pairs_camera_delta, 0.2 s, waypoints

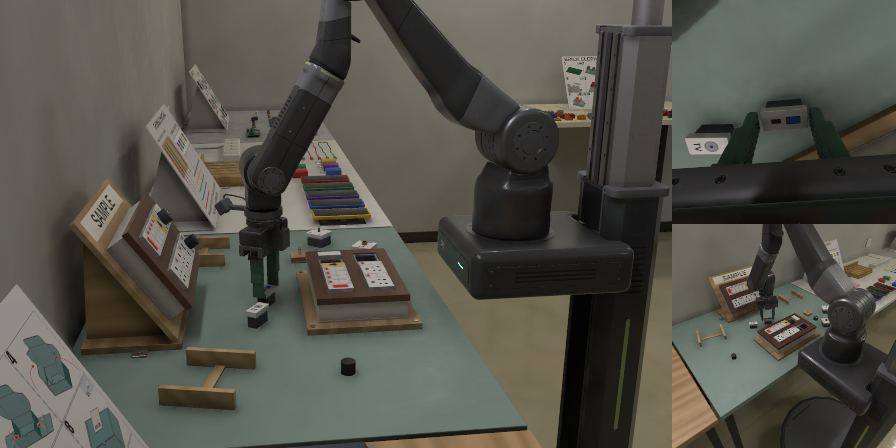R -131 115 1374, 0 96 29, 36 -27 89, 49. Base. Camera 544, -1 -96 -29

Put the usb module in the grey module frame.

position x=-1 y=+0 z=+0 rotation rx=+0.4 ry=+0.5 rz=+0.0 grip=-37 | base forward=+0 left=+0 turn_left=+0.0
